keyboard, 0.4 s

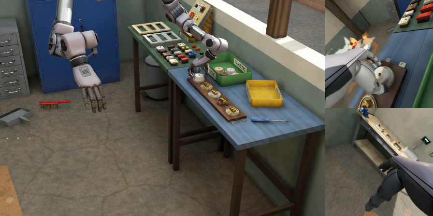R -252 734 1307, 0 100 0, 59 0 -81, 96, tips 15 -12 123, 26 105 124, 5 106 125, -16 106 122, -40 102 103. L 205 1011 2097, 0 100 -1, 98 0 -21, 61, tips 15 -8 124, 24 -85 126, 5 -85 125, -11 -40 66, -27 -38 60. Base. Camera 1820, 0 50 86, 100 0 0

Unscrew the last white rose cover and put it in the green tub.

L> e1 x5 thumb 0 -3 0 index 0 4 0 middle 0 3 0
